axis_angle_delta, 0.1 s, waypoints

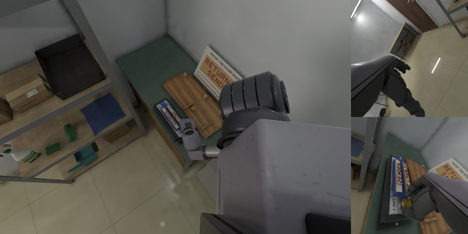R 159 -374 867, 0 -4 -100, 21 -98 4, 25, tips 16 26 124, 22 66 125, 5 66 125, -12 42 56, -28 40 51. L 276 281 933, -1 34 -94, -92 -37 -12, 96, tips 15 12 123, 26 -105 124, 5 -106 125, -16 -106 122, -40 -102 103. Base. Head -83 66. Camera 167 -59 1751, 5 -40 -91, -99 -12 0

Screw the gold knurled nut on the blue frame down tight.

right position: -0.1 0.1 0.4; rotation: 0.00 -0.01 1.00 43.1; gripper: 3.1; thumb: -0.1 -0.3 0.0; index: 0.0 0.2 0.0; middle: 0.0 0.4 0.0; ring: 0.0 -0.1 0.5; little: 0.0 -0.1 0.4
left position: 0.0 0.0 -0.1; thumb: 0.0 0.0 0.0; ring: 0.0 0.0 0.0
base: 0.0 0.0 0.0
head: 0.4 -0.1
